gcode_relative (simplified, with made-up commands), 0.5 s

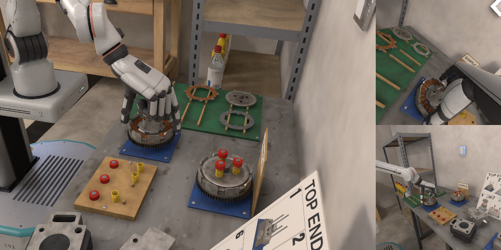R 601 -306 875, 1 -3 -100, 100 -4 1, 89, tips 22 -9 177, 21 141 178, 9 62 105, -14 57 93, -30 55 84. Camera 804 -1033 1374, -12 82 -56, 98 17 5

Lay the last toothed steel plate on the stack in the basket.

G91 G1 X43.8 Y29.1 Z69.2 A0.0 B-0.2 C-2.6 S67.8
M100 (thumb) 0.1 11.5 1.5
M100 (index) 0.1 -11.8 1.7
M100 (middle) -0.3 0.0 -5.1
M100 (ring) 0.1 0.3 -3.5
M100 (little) 0.5 1.1 -4.4
